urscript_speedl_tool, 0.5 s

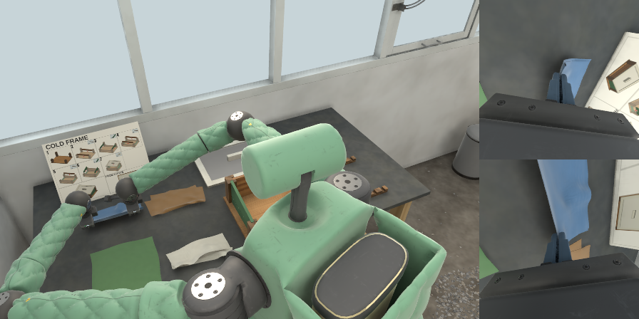R -486 1186 1119, -15 92 35, -36 -38 85, 2. L -653 1186 1051, -15 92 35, -35 -38 85, 2. Base. Camera 1235, -2 63 77, 100 3 0

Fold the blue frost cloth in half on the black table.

speedl(in_tool([0.001, -0.065, 0.013, -0.21, 0.01, 0.00]), a=5) # right
rq_move(255) # right
speedl(in_tool([-0.001, -0.066, 0.012, -0.21, -0.02, -0.01]), a=5) # left
rq_move(255) # left
set_base([0.000, 0.000, 0.000])
